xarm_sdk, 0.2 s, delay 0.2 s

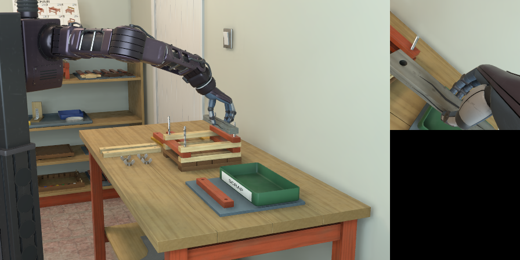R 341 -538 195, 0 1 -100, 83 -56 -1, 26, tips 12 20 105, 18 59 106, 4 59 105, -10 59 102, -23 54 92. Base. Camera -1029 -1426 544, 79 57 -23, 58 -81 -1
arm.set_servo_cartesian([341.0, -538.1, 194.7, -179.7, -0.8, 55.8])
arm.set_gripper_position(273)
arm.move_thumb(12.2, 20.1, 104.8)
arm.move_index(17.8, 58.5, 105.6)
arm.move_middle(3.6, 58.6, 105.4)
arm.move_ring(-10.1, 58.9, 102.1)
arm.move_little(-23.0, 54.3, 91.9)
base.move(0.0, 0.0, 0.0)

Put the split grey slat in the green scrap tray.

arm.set_servo_cartesian([307.8, -641.6, 197.9, -180.0, -0.6, 56.2])
arm.set_gripper_position(113)
arm.move_thumb(12.1, 28.0, 102.8)
arm.move_index(17.8, 54.5, 104.6)
arm.move_middle(3.8, 54.2, 104.2)
arm.move_ring(-10.0, 57.4, 101.7)
arm.move_little(-23.1, 55.1, 91.9)
base.move(-0.1, 0.0, 0.0)
